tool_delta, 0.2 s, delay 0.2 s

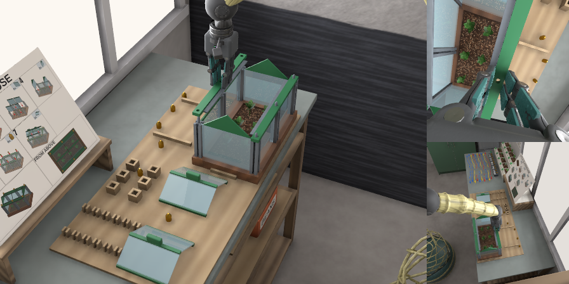R 15 976 1426, 0 100 -1, -90 0 43, 21. Camera 1188, 0 65 76, 100 1 0

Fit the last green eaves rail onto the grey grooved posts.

R500500506500500500479
